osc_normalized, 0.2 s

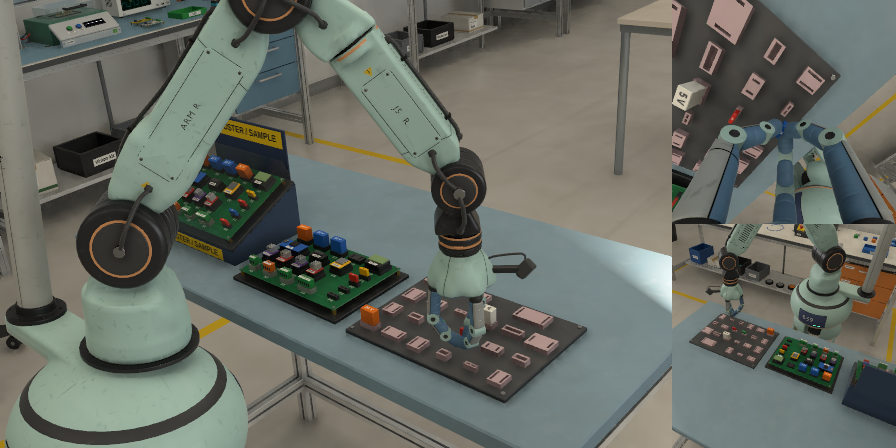R 302 -308 51, 0 -1 -100, -99 -11 0, 1, tips 0 -10 145, 5 5 144, -5 5 144. Base. Camera -528 -937 740, 62 66 -43, 69 -72 -9

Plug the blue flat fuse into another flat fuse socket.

[0.024, 0.146, 0.040, 0.012, 0.011, 0.392, 0.81, 0.000, 0.000, 0.000, 0.000, 0.000, 0.000, 0.000, 0.000, 0.000, 0.000, 0.000, 0.000]
